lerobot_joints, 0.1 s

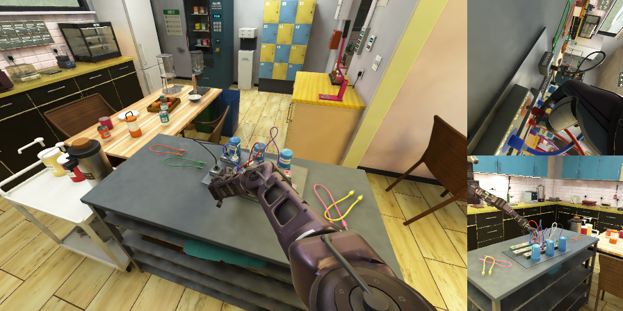R joints 70 33 -122 50 20 -56 55, 607 -429 71, -3 -86 -51, 100 -1 -4, 3, tips 14 28 104, 13 50 105, 6 38 52, -8 37 47, -18 35 42. Torso joints 811. Base. Head -37 38. Camera 121 -54 685, 63 -47 -62, -60 -80 0
{"j1.pos": 69.7, "j2.pos": 32.7, "j3.pos": -122.0, "j4.pos": 50.1, "j5.pos": 20.0, "j6.pos": -56.0, "j7.pos": 54.8, "grip.pos": 4, "thumb_x.pos": 14.1, "thumb_y.pos": 28.3, "thumb_z.pos": 104.3, "index_x.pos": 13.2, "index_y.pos": 49.8, "index_z.pos": 105.4, "middle_x.pos": 5.9, "middle_y.pos": 38.3, "middle_z.pos": 52.2, "ring_x.pos": -8.4, "ring_y.pos": 36.5, "ring_z.pos": 46.8, "little_x.pos": -18.2, "little_y.pos": 35.1, "little_z.pos": 42.4, "t1.pos": 811.2, "forward.pos": 0.0, "left.pos": 0.0, "turn_left.pos": 0.0, "pan.pos": -36.8, "tilt.pos": 38.0}

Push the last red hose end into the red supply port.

{"j1.pos": 70.4, "j2.pos": 34.6, "j3.pos": -120.5, "j4.pos": 51.6, "j5.pos": 21.6, "j6.pos": -53.1, "j7.pos": 54.5, "grip.pos": 0, "thumb_x.pos": 15.4, "thumb_y.pos": 40.8, "thumb_z.pos": 100.2, "index_x.pos": 15.4, "index_y.pos": 36.2, "index_z.pos": 100.3, "middle_x.pos": 5.8, "middle_y.pos": 38.3, "middle_z.pos": 52.1, "ring_x.pos": -8.5, "ring_y.pos": 36.3, "ring_z.pos": 46.5, "little_x.pos": -17.7, "little_y.pos": 34.6, "little_z.pos": 42.8, "t1.pos": 811.2, "forward.pos": 0.2, "left.pos": 0.0, "turn_left.pos": 0.0, "pan.pos": -36.9, "tilt.pos": 38.0}
